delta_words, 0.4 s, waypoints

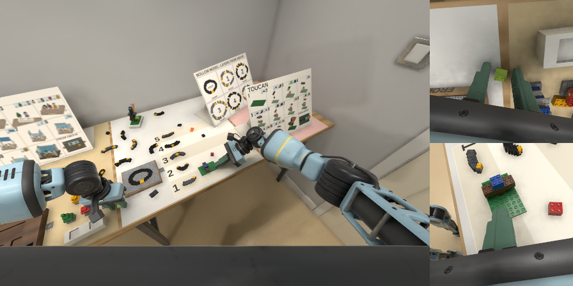R 12 568 382, -76 60 -23, -28 0 96, 0. L -358 573 204, -1 100 0, -98 -1 -20, 30. Base. Head 0 48. Camera 587, 0 74 67, 100 0 0

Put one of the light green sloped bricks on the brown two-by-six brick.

R down 5 near 1 tipaway 0 L away 1 close 30 B500500500
